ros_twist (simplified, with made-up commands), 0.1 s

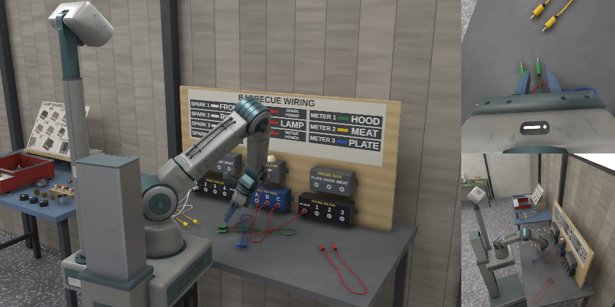R 489 -32 52, -14 48 -86, 96 28 1, 32. Camera -1039 -737 773, 88 40 -27, 41 -91 -2

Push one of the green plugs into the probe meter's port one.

twist: {linear: {x: -0.017, y: 0.040, z: -0.086}, angular: {x: -0.09, y: -0.06, z: -0.01}}
gripper: {position: 0.032}
